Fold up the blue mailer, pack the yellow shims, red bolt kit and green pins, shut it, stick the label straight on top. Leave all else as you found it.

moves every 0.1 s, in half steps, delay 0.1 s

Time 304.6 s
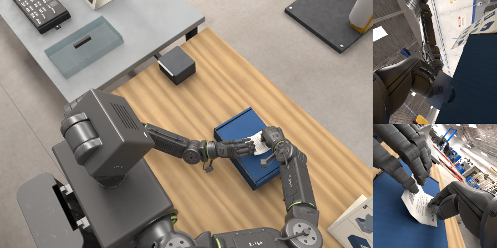C564 R558785374495598521475479594000t512541598i520541605m503538603r490542602l477544592e557717277 L543777363591523535462578550018t513476604i518445605m503445605r490445602l477443592e426765383

Rt497495501
L497500498
Rt497495501 L479500491
Ri501503501 L459502485
L445502478e456496502
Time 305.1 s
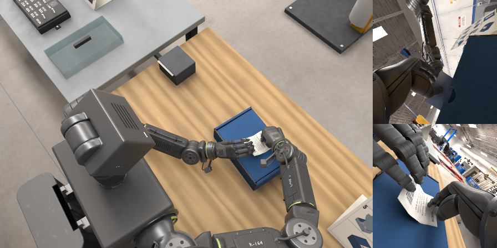C564 R558785374495598521475479594000t512540598i520541605m503538603r490542602l477544592e557717277 L541777362591523535462578550018t513476604i518445605m503445605r490445602l477443592e425765383

Rt496495501 L435500478
Rm500502502 L417484481
L397462485
L383444487
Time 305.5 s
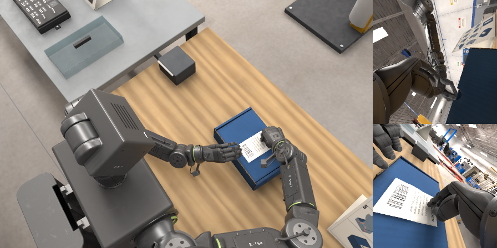C564 R558785374495598521475479594000t512539598i521542605m503538603r490542602l477544592e557717277 L529776359591523535461577550018t513476604i518445605m503445605r490445602l477443592e415764383

L385440489
L419456492e430466518
L457476496e467480514
Ri501501500 L487492498
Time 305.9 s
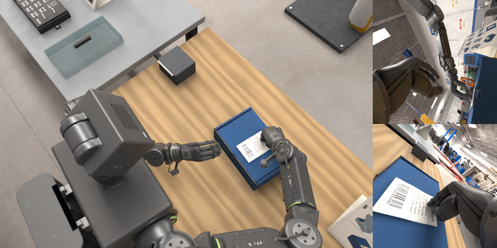C564 R558785374495598521475479594000t512539598i521542606m503538603r490542602l477544592e557717277 L512767357591523535461577550018t513476604i518445605m503445605r490445602l477443592e398758385

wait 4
Ri499500500
L501500498
Rt496497502
hold
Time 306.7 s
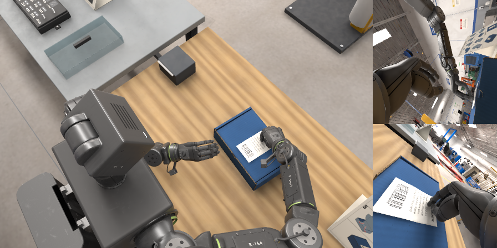C564 R558785374495598521475479594000t512539598i521543605m503538603r490542602l477544592e557717277 L511767357591523535462578550018t513476604i518445605m503445605r490445602l477443592e397757386

Ri500499500
hold
Rt495497501
R497498498500500500500
R488486489
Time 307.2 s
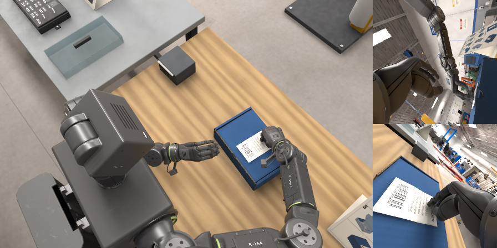C564 R558785374495598521475479594000t512539599i521542606m503538603r490542602l477544592e557717277 L511767357591523535462578550018t513476604i518445605m503445605r490445602l477443592e397757386

R472476477497500501500i499499499
R452484463m500502501
R439500457
R451514465i499499500 L497500498
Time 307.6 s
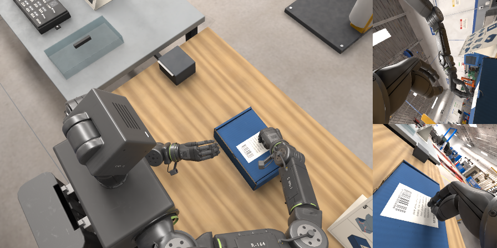C564 R555783371495598520475480595000t512539599i521542605m503538604r490542602l477544592e559712274 L512767357591523535462578550018t513476604i518445605m503445605r490445602l477443592e397757386

R472518481
R490518493t495490502i500500501m500503501
R494514498t495490503
R497510498
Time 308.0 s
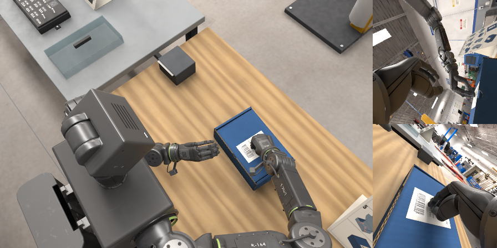C564 R549786367495598520475480595000t512538599i520543606m503538603r490542602l477544592e560710273 L511767357591523535462578550018t513476604i518445605m503445605r490445602l477443592e397757386

Rt495492502
Rt495492502i499500500
Rt495489502
Rt497494500i499497499
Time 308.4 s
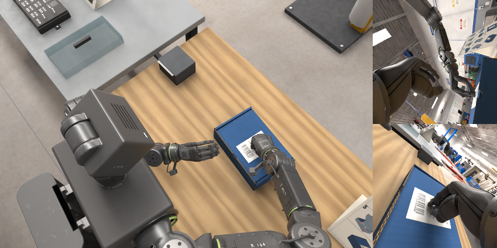C564 R549786367495598520475480595000t511533600i520542606m504538603r490542602l477544592e559710273 L511767357591523535462578550018t513476604i518445605m503445605r490445602l477443592e397757386

Rt499509496i498490496m500499500
Rt502522489i497483492m500495498
Rt505529485i496481490m500494497
R498500496t505525487i498487493
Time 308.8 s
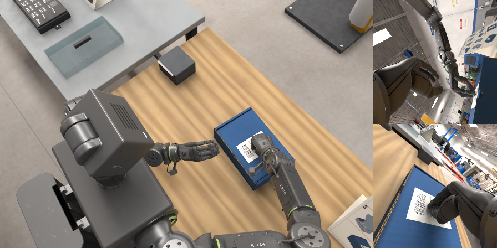C564 R548786367495598520475480595000t510534599i518535603m503538602r490542602l477544592e559710273 L511767357591523535462578550018t513476604i518445605m503445605r490445602l477443592e397757386

R494486494i499488493
R477482487t506523487
R451486480t506523487e508408546
R439496469e495366590 Le500500500
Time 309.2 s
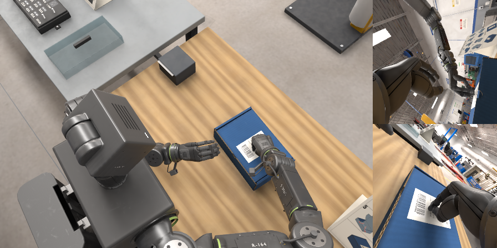C564 R548785366495598519475480595000t509538599i517533602m507541605r490542602l477544592e560707273 L512767357591523535462577550018t513476604i518445605m503445605r490445602l477443592e397757386

R458506470e490394580
R486514478t505516492i500493496m497493496
R498516489t503508497i501497499m497495498
R501514496t502500500i502502501m497497499
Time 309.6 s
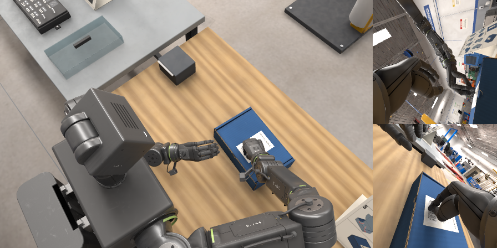C564 R540785362495598520475479595000t509538599i517534602m506542605r490542602l477544592e559691284 L511767357591523535462578550018t513476604i518445605m503445605r490445602l477443592e397757386

R501510496t501492503i502506503m499500501e502512494
R499510497e502514494
Re502512494
Rt501496501
